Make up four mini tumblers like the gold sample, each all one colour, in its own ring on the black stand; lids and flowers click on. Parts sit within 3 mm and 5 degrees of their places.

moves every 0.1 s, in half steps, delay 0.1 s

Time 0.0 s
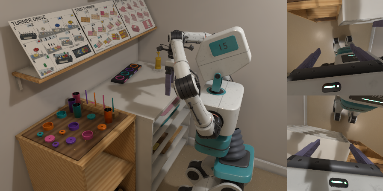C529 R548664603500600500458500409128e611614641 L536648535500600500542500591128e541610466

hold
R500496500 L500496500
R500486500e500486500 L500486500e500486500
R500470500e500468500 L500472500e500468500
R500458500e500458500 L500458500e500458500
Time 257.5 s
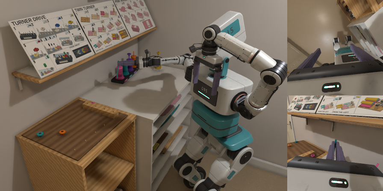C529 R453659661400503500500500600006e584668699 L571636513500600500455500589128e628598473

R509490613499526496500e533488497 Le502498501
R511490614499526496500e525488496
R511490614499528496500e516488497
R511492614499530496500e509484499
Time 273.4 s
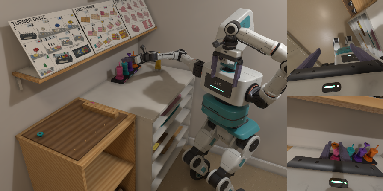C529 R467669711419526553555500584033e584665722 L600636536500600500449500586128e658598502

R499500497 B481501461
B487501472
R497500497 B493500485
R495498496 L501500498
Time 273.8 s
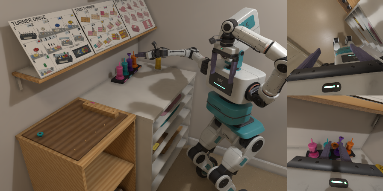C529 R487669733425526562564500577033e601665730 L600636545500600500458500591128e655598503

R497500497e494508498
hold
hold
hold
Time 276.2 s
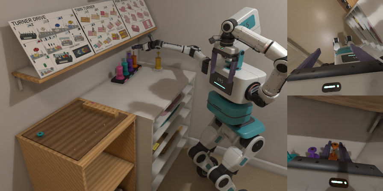C529 R475670781419526553555500583033e602663730 L600636545500600500458500591128e655597503

hold
hold
hold
R498510499
R498520499
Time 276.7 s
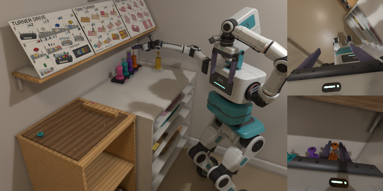C529 R475670781419526553555500583033e602663730 L600636545500600500458500591128e655597503

R500520500
R502516501
R500512500
R500512500
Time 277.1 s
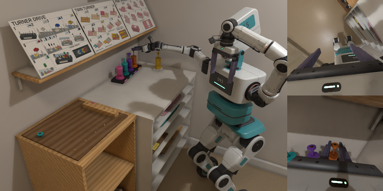C529 R475674781419526553555500583033e602663730 L600636545500600500458500591128e655597503

R500508500
hold
hold
R500510500
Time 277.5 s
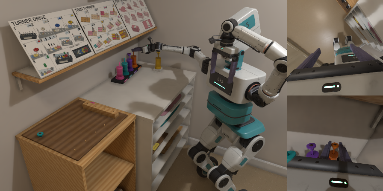C529 R474675781419526553555500583033e602664730 L600636545500600500458500591128e655597503

R500518500
R500520500
R500526500
R499526502497500497500
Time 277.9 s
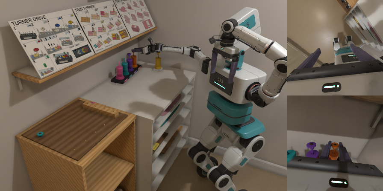C529 R475676781419524553555500584033e603664730 L600636544500600500458500591128e655597503

hold
R499518504
R499512504
R499506504
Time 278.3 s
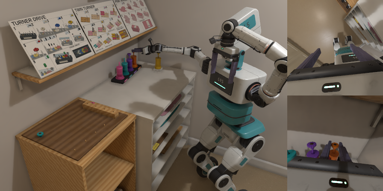C529 R475677781419524553555500584033e603664730 L600636545500600500458500591128e655597503

R499500502
hold
hold
hold
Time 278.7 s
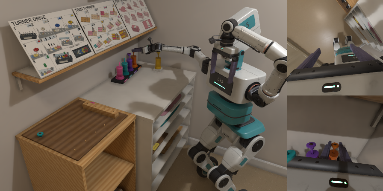C529 R475676781419526553555500584033e603663730 L600635545500600500458500591128e655597503

hold
hold
hold
R498502499
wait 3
R500502500500500500517
hold
hold
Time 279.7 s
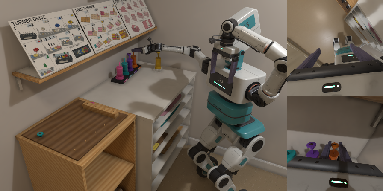C529 R474676781419526553555500584033e602663730 L600636545500600500458500591128e655597503

hold
hold
hold
hold
hold
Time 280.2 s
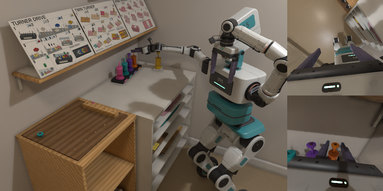C529 R474677781419526553555500584050e602663730 L600636545500600500458500591128e655597503

R506482496
R514464490e512500502
R521446482e518502504
R524436474
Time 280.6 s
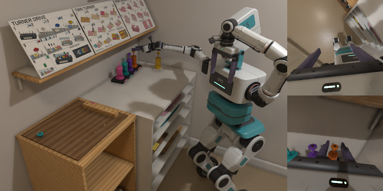C529 R477669779419526553555500584050e605663730 L600635545500600500458500591128e655597503

R522442461
R516458448
R507480431500502500500
R502498416501504503500
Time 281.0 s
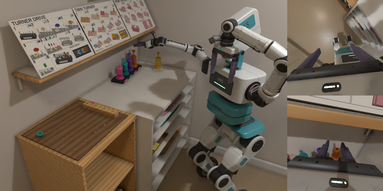C529 R481660767420526554555500583050e608662731 L600636545500600500458500591128e655597503

R495510405e487508502
R492518402500502500500e479506499
R490524401500504500500e468502499
R492528402e461500497
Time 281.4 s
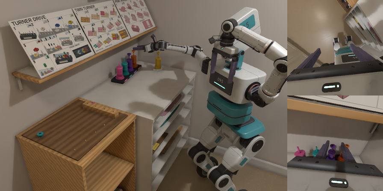C529 R480663749421525555557500582050e606663731 L600636545500600500458500591128e655597503

R491524410500502500500
R492522421500502500500
R493518440498502499500
R495514460
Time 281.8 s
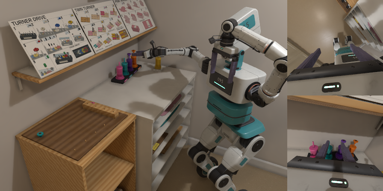C529 R479668730421524557559500581050e597663729 L600636545500600500458500591128e655597503

R497506478
hold
hold
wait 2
B501500501
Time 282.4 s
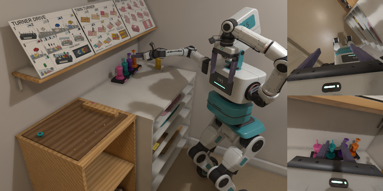C529 R478669726422525557559500581050e593662728 L600636545500600500458500591128e655597503

B506500507
B515500519
R497502497 B526501532
R496502494 L497502497 B536502544
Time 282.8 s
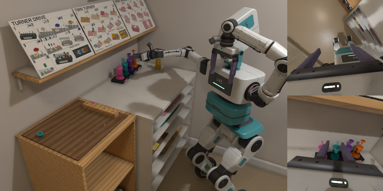C529 R470669717419525554556501583050e587662726 L599635541500600500455500589128e655597502

R496502494 B545502555
R497500497 B551502563
B555503569
L501500498 B558504572
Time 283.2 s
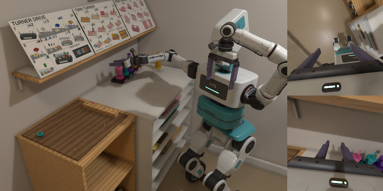C529 R429669666410525536538501593050e540662696 L591636520500600500438500578128e655597493

R501498498 B559504573
B557504571
B553504567
B548503560
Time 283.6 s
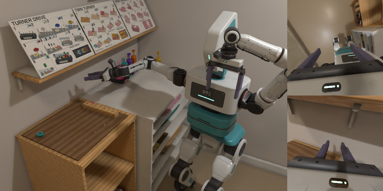C529 R399669603405525516517500599050e500662657 L589636496500600500422500563128e658597484

B541502551
R501500503 B532501540
B522501527
R502498505 B511501514
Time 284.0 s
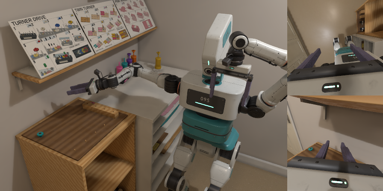C529 R388669564403525504504500600050e482662630 L591636482500600500415500552128e660597479

R502498507500500500500 L499500504
hold
hold
L501500498
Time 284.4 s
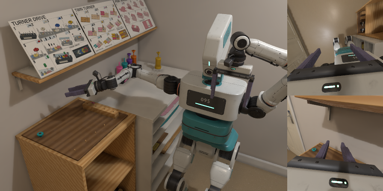C529 R388669563403525503504500600050e481662630 L591636482500600500414500552128e660597479

hold
hold
hold
R488508487501498503500
R474516472501496504500
